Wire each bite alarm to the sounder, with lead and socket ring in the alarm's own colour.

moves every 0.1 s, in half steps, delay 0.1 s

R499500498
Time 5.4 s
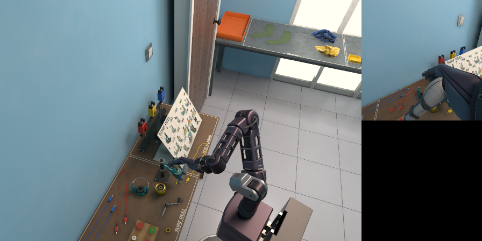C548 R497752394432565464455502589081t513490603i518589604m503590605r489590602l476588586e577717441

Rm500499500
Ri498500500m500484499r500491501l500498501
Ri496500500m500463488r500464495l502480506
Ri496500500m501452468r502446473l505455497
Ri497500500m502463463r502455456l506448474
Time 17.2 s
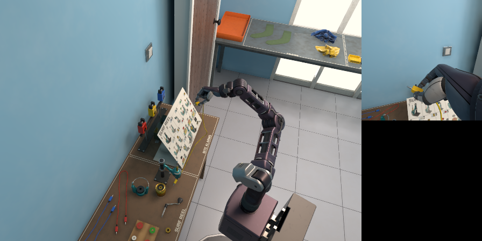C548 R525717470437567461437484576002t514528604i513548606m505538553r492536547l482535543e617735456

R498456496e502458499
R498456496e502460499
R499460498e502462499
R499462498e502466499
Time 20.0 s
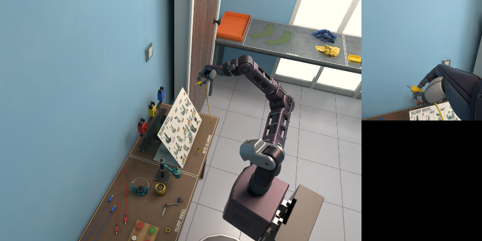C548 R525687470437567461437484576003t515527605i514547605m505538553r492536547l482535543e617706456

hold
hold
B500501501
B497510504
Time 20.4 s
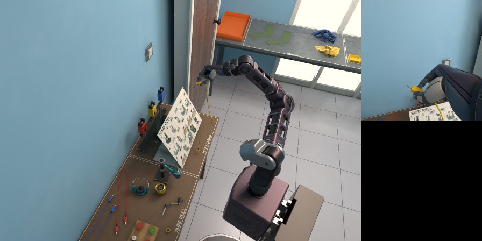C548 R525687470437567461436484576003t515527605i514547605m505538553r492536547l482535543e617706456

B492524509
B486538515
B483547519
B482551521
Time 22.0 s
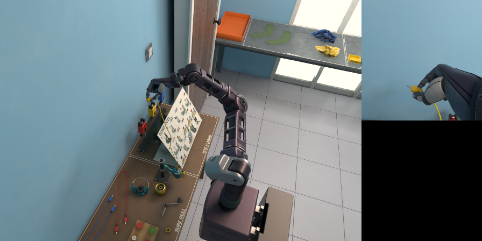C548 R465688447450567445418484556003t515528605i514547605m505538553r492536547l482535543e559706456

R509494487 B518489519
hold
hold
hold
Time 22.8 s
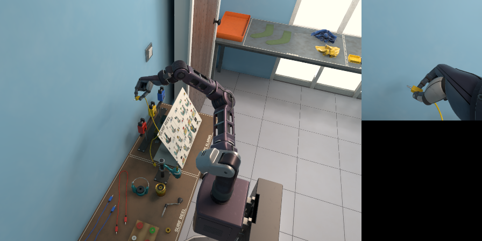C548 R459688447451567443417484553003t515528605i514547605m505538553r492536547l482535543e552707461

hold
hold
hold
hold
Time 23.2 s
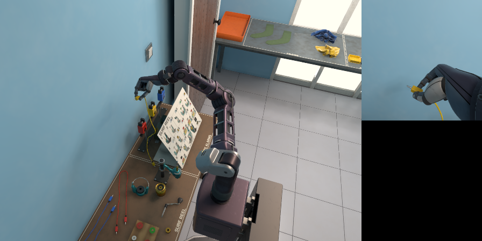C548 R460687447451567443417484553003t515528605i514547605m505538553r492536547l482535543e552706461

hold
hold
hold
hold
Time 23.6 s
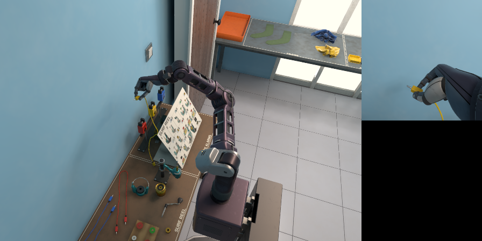C548 R459687447451567443417484553003t515528605i514547605m505538553r492536547l482535543e552706461

hold
hold
hold
R485494505504502500500
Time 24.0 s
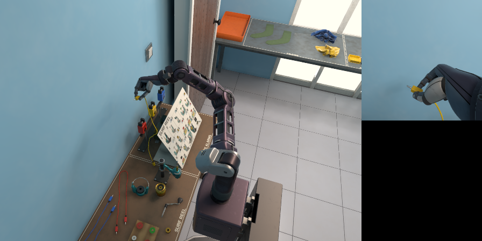C548 R459687447451567443417484553003t515528605i514547605m505538553r492536547l482535543e552706461

R467490515507504501500
R449486523512508501500
R439488530513510500500
R432512529515508500500t500511497
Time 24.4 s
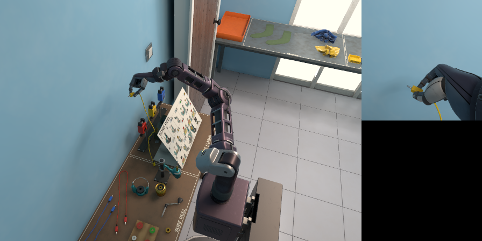C548 R450685452449570451419480555003t515528605i514547605m505538553r492536547l482535543e545702460

R433542522516506497500t500513496i501489496
R448576511513500494500t500515495i501487495
R467594500509496491500t501517494i502485494e498522505
R477606493507496490500t501514495i503487495e501524506
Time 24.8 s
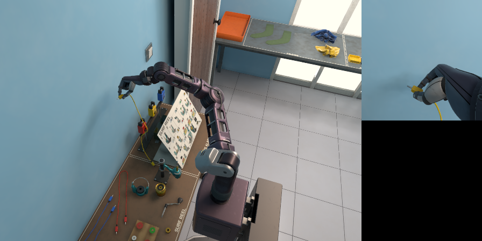C548 R439700455452577457418478554002t514528605i513548605m505538553r492536547l482535543e539704460

R480604489507494490500t500509497i501491497e502526505
R479608488507494490500
R478608490506494489500
R479608492506494489500
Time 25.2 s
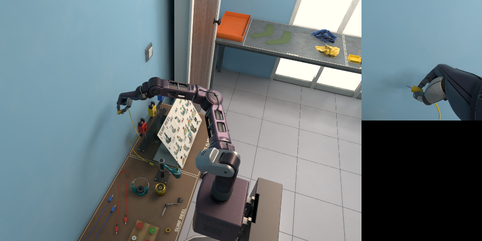C548 R435722454459582459415482549003t514528604i513548605m505538553r492536547l482535543e538709461

R481606493508496488500
R486606493509496487500
R486606493510498484500e475512498
R489608494512498483500
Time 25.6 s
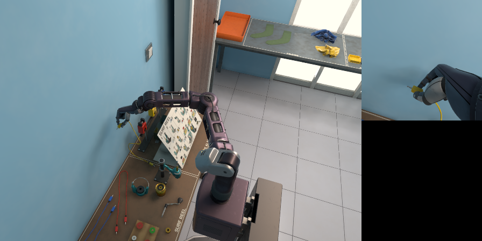C548 R431745453469588463412488546002t514528604i513548605m505538553r492536547l482535543e533713461

R490606498514500483500t501510497i502490496
R493610499515500480500t501509498
R496608500515500480500t501510497
R497610499515502480500e461520491
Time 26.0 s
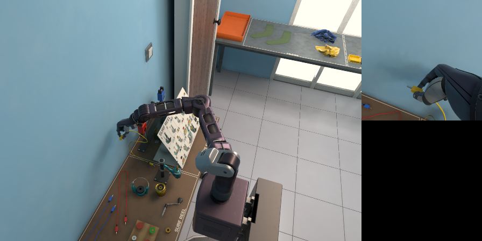C548 R430768454482594472410496544003t514528605i514548605m505538553r492536547l482535543e526717460

R496608502515502480500e455518488
R496608502516502477500
R498608501516502477500t501512496i502488496
R498604501515502480500t501514496i502486495
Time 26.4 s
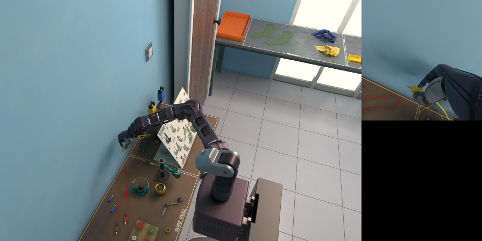C548 R430792455497598483411505545002t514528605i514548605m505538553r492536547l482535543e515723457

R499602503513502485500t501516495i502484494
R500596504510500489500t501518493i502483492
R502584505507500492500t502520492i504481491e463540477
R503572507505500496500
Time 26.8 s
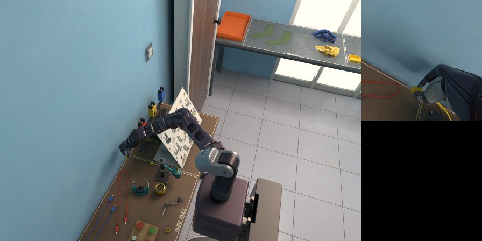C548 R430814457506599490412510546000t511529604i518547605m505538553r492536547l482535543e506732452

R505562506504500498500i497481491
R504550505t506516494i501484493
R504540505t505511497i502490496
R503522501t504509498i501492497
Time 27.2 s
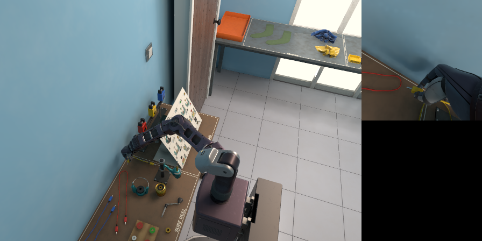C548 R430824458507599491412510546002t515528605i513548605m505538553r492536547l482535543e503739449

R502506499t501509498
hold
Rt499509497
hold
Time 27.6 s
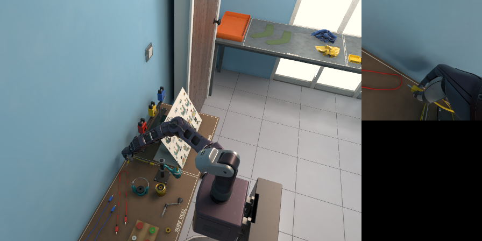C548 R431825458507599491412510546003t515528605i513548605m505538553r492536547l482535543e503740449

hold
hold
hold
R504496498
hold
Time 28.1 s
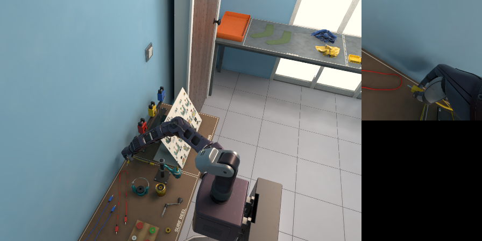C548 R431825458507599491412510546003t515528605i513548605m505538553r492536547l482535543e503740449

hold
hold
R501514497
R501528497
R501540497
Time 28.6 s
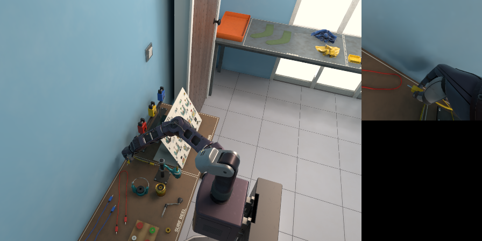C548 R431827458507599491412510546003t515528605i513548605m505538553r492536547l482535543e503742448

R501542497
R501542497
R501536497
R501528497
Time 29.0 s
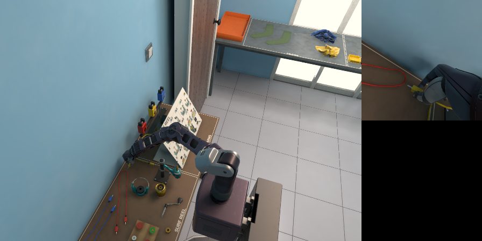C548 R431835458507599491412510546003t515528605i513548605m505538553r492536547l482535543e500748444

R501520497
R501512497t499509497
hold
hold
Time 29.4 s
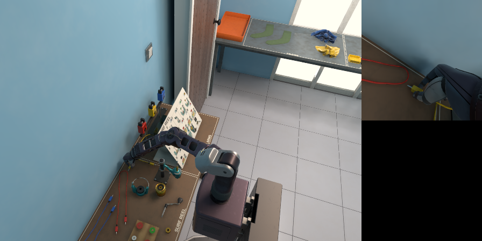C548 R431839458507599491412510546003t515528605i513548605m505538553r492536547l482535543e500751442

hold
hold
hold
Rt500504499i501496499
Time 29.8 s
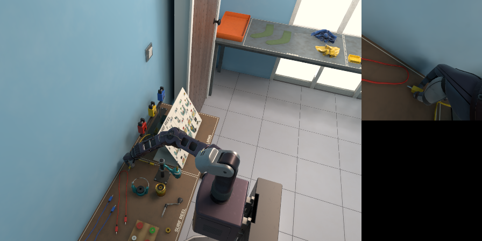C548 R431839458507599491412510546003t514528605i513548605m505538553r492536547l482535543e500751442

Rt500499500i500501500
Rt500498500i500502500
Rt500496500i499504500
Rt500492500i499509500m500499502r500499502l500499502
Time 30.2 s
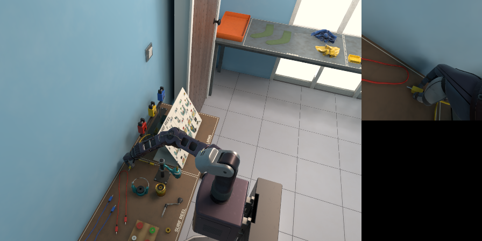C548 R431839458507599491412510546006t514526605i513550605m505538553r492536547l482535543e500751442

Rt499494500m500498504r500499503l501498503
Rm500499507r500498506l500499505
Rt499500500i500502500m500501504r500500504l500500503
Rm500500503r500500502l500500503
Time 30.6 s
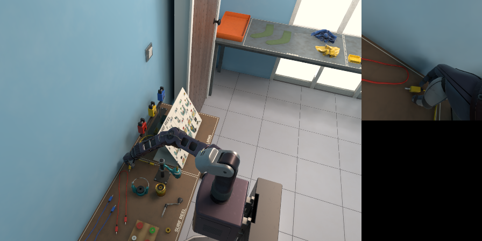C548 R431839458507599491412510546015t513520605i513559606m505537558r492534552l482534547e500751442

Rm500500502r500500502
Rm500500502
Rm500500502l500500501
R501492497m500500502r500500502
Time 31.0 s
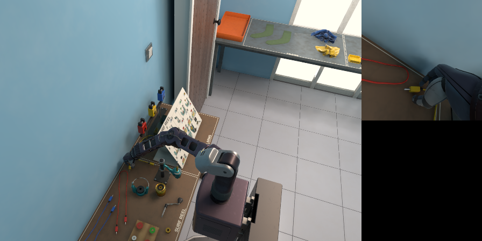C548 R431839458507599491412510546015t513521605i513559606m506537561r492534554l482533549e500751442

R503480497
R504468498l501499501e504468518
R501458497m500500501
R501456497
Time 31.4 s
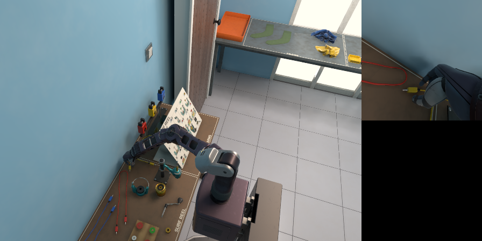C548 R431834458507599491412510546014t513521605i513559606m506536562r492534555l482533550e501746445

R501458497
R501470497
hold
R501496497
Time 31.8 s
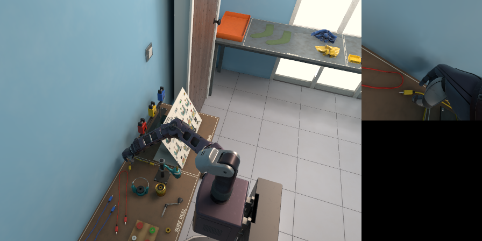C548 R431828458507599491412510546014t513521605i513559606m506536562r492534555l482532550e502742447

hold
hold
R508486498502500499500
R518468501501500497500
R526450504503498497500
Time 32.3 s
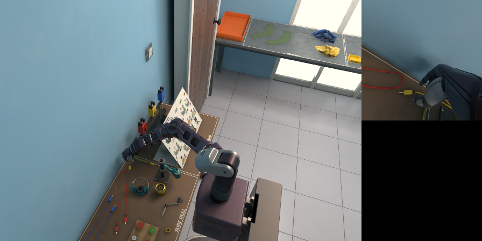C548 R432826459507599492412510546014t513521605i513559606m506536562r492534555l482532550e504739449

R532434503505498496500
R539422504506496493500
R544414504507496492500e549438530
R546408505508494490500
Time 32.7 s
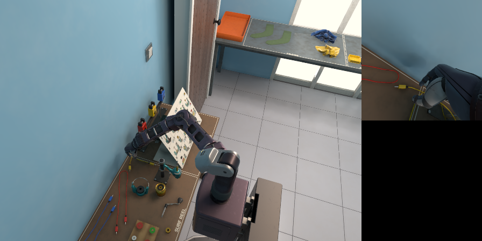C548 R440810460511599496411512545014t513521605i513559606m506536562r492534555l482532550e513729456

R548406504510494489500
R547408503511492486500
R546408503513492485500
R544412504511492486500
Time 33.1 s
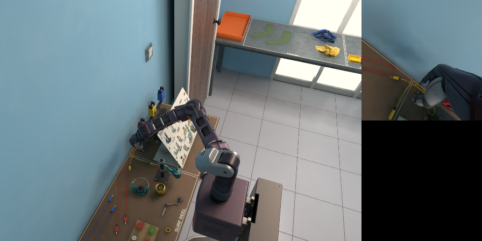C548 R449793462519598504411515542014t513521605i513559606m506536562r492534555l482532550e524718460

R541418503512494488500e543464507
R537428503510494489500e535468504
R530438504508494490500
R525448502507496490500
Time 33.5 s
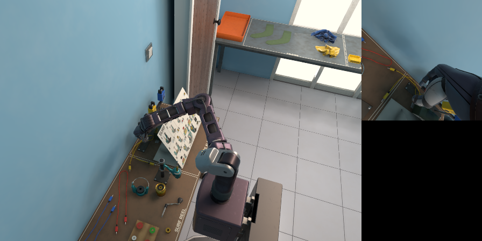C548 R457777463525596513410519539014t513521605i513559606m506536562r492534555l482532550e532712461

R521456502506496493500
R515470500504498494500
R508486498
hold
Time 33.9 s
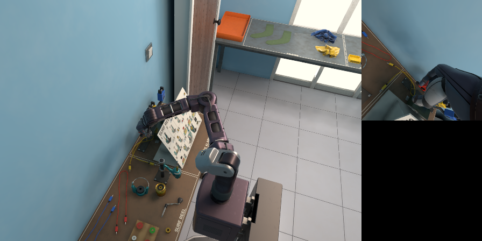C548 R461769464529594516410522538014t513521605i513559606m506536562r492534555l482532550e534711461

hold
hold
hold
R498500496
hold
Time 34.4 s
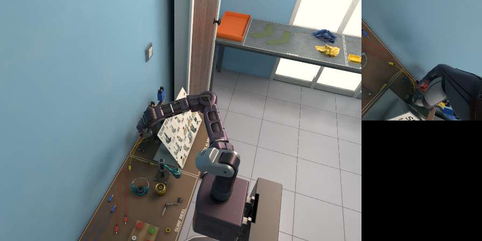C548 R461769464530594516410522538014t513521605i513559606m506536562r492534555l482532550e534711461

hold
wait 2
Rt500496501i500505501m499500505
Rt500486502i501515502m499505520
Rt500476500i504524500m498523537
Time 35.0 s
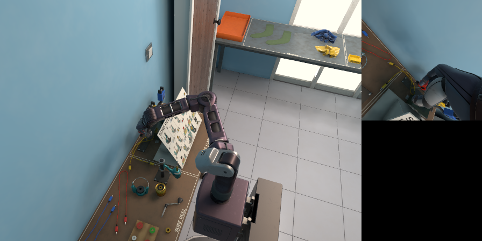C548 R461769464530594516410522538021t513516606i513564607m506536569r492534555l482532550e534711461

Rt500474497i504525497m499542536
Rt500481497i505517497m499543524
Ri504508498m502534508
Rm502518501
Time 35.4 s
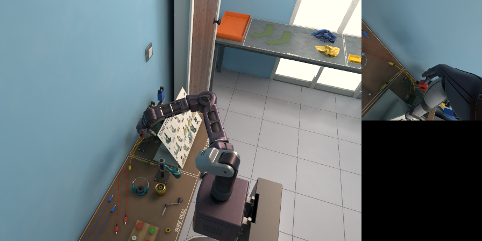C548 R461769464530594516410522538081t512490604i519589604m504584606r492534555l482532550e534711461

hold
Rt500499500
hold
R503498503502500499500t500511501i501490501m500492500
R513498518505496496500t500513501i500486501m500489500
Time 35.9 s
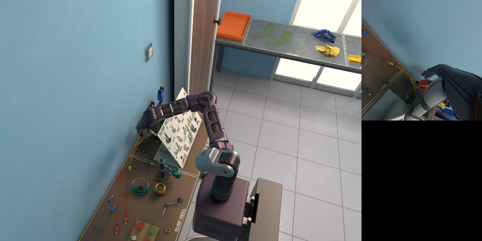C548 R461769464530594517410522538081t512491603i520587605m505588606r492534555l482532550e534711461

R525496535509494491500t500512501i500487501m500489500
R534494550514492487500i500489500m500489500
R542494562515492484500t500503499i500496500m500489500
R549494572518490483500t500503498i500497499m500495499
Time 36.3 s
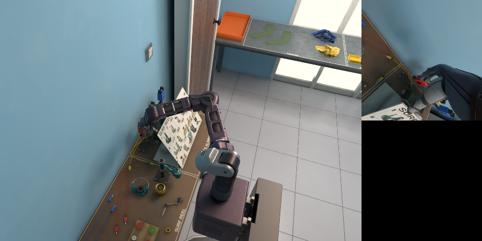C548 R466769473535590525410525536058t513504606i520572606m505575606r492534555l482532550e539712462

R551494578519488480500t500507500i500497500m500495500e529506502
R553494581519488480500t500503500i500496500m500498500e531506501
R551496578520490482500i500499500m500499500e527508501
R547504573517492484500t500502500i500498500m500498500e522510501
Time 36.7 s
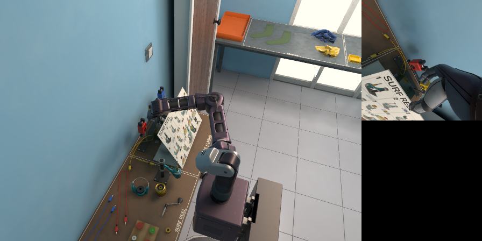C548 R477767491544581539411533532048t513508605i520568605m505569605r492534555l482532550e545714462

R539512566512494488500t501511499i500495500m500495499r500500499l500501499
R528518557507494492500t500499500i500499500m500499500r500500501l500501500
R522524549505496496500t500501500i500501500
R517524536504498498500t500497500r500500501l500500501
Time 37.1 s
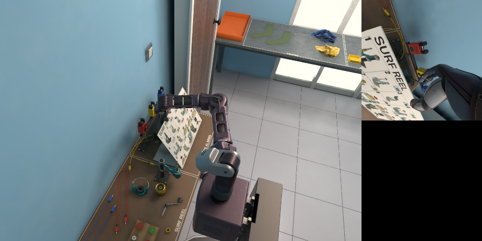C548 R485770505548574547413538531042t513512605i520566605m505566605r492534555l482533550e547716462

R512520525
R506510513
R502502504e503510501
R499500498
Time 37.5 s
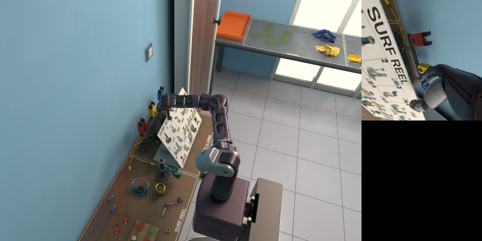C548 R487774510548573548413537531045t513511604i520568605m505568605r492534556l482533550e548717462

hold
hold
hold
R506506504
R513514509
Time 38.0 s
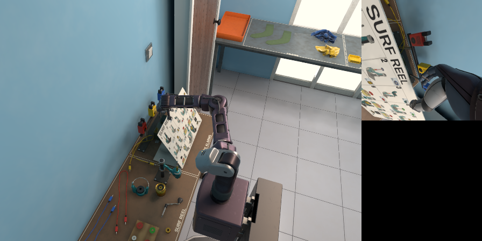C548 R487774510548573548413537531045t513511604i520568605m505568605r492534556l482533550e548718462

R518520516
R518522516
R517522514
R514518511
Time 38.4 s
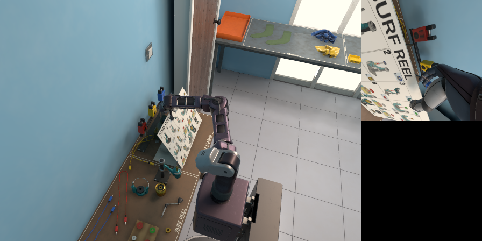C548 R491779514548573548413537531045t513511604i520568605m505568605r492534556l482533550e549720462

R510514508
R509512505
R505508502
hold
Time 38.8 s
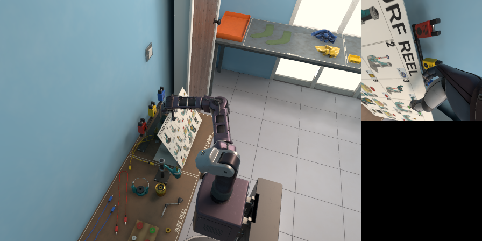C548 R493782516548573548413537531045t513511604i520568605m505568605r492534556l482533550e550720462

R501498497
hold
Rt500506500i500495500m500495500
hold
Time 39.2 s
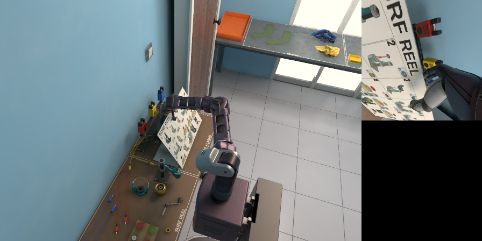C548 R493782516548573548413537531043t513511604i520567605m505567605r492534556l482533550e550720462

Ri500495500m500495500
Rt500504500i500495500m500495500
Rt500504500i500495500m500495500
Rt500504500i500495500m500495500
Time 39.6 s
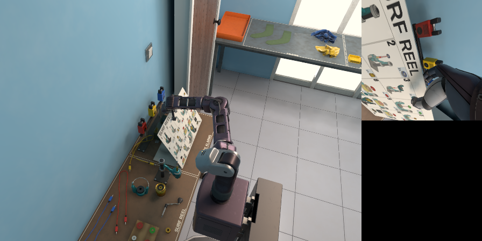C548 R493782516548573548413537531030t513517605i520560605m505560605r492534556l482533550e550720462

Rt500504500i500495500m500495500
Rt500504500i500495500m500495500
Rt500504500i500495500m500495500
Rt500505500i500495500m500495500
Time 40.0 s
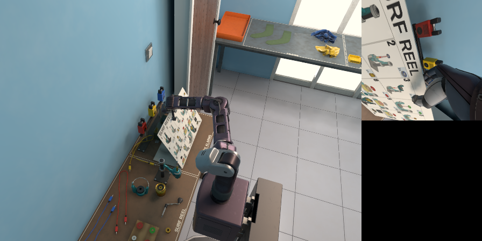C548 R493782516548573548413537531020t513522605i520554605m505554605r492534556l482533550e550720462

Rt499505500i500495500m500495500
Rt499504500i500494500m500495500
Rt500505500i500494500m500495500
Rt500505500i500494500m500495500
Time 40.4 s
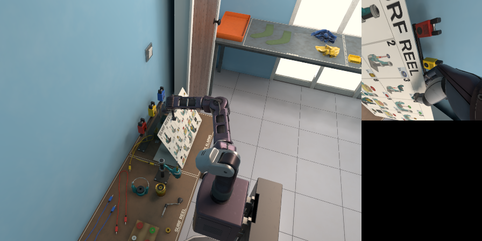C548 R493782516548573548413537531007t513528605i520547606m505548606r492534556l482533550e550720462

Rt500505500i500494500m500495500
Rt500505500m500500499
Rt500505500i500496499
Rt500502499m500498499
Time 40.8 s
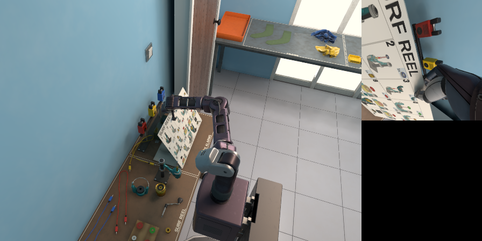C548 R493782516548573548413537531001t513532605i521544606m505547605r492534556l482533550e550720462

Rt501507498i498494498m500494499r500500499l500500499
Rt501512495i497491496m500492497r500500497l500500498
Rt502515494i497490496m500492497
Rl501500498
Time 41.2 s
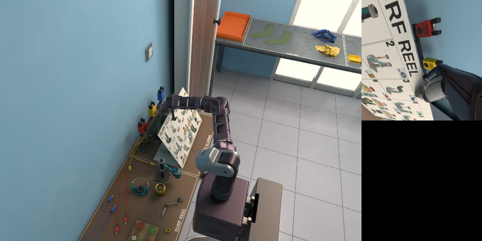C548 R493782516548573548413537531000t513533604i520543606m506544605r492534554l482533549e550720462

R506494495501500502500t502515494m499493497r500500498l501500498
R514490492502500505500r500500498
R522488490504500509500r500500498l500500498
R527484488505500511500
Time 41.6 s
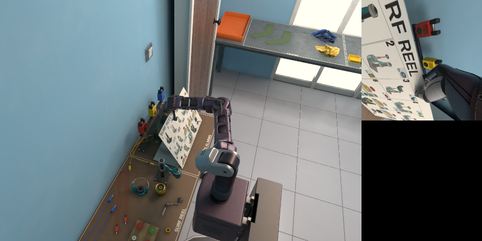C548 R496780515545574550411533532000t513533604i520543606m506544605r492534551l483533546e555721462

R533482485504500514500m499492496r499500498l500500498
R537482485505500515500
R539482484506500517500
R541482484507500516500r500501498l500501498
